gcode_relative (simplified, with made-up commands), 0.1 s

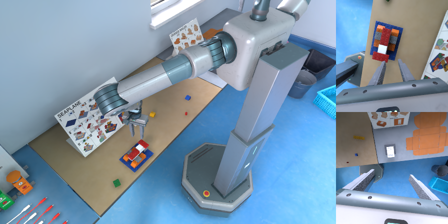R 413 -438 550, 0 0 -100, 0 -100 0, 128. L 273 518 96, -3 5 -100, 80 60 0, 45. Base. Camera -468 846 1168, 54 -40 -74, -59 -80 0

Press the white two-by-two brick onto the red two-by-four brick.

T1 G91 G1 X0.4 Y0.1 Z-0.1
T2 G91 G1 X26.5 Y-12.0 Z-5.9 A-0.1 B-0.5 C10.3 S46.7
